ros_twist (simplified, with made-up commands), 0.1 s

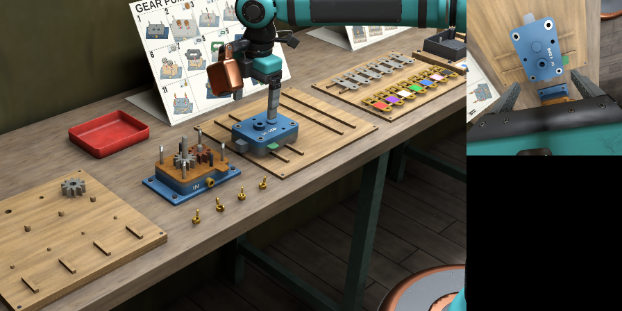R 561 -303 120, 0 0 -100, -44 90 0, 102. Camera 937 950 795, -22 -82 -53, -97 24 3

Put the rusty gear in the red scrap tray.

twist: {linear: {x: 0.226, y: 0.121, z: 0.009}, angular: {x: 0.00, y: 0.02, z: -0.41}}
gripper: {position: 0.062}
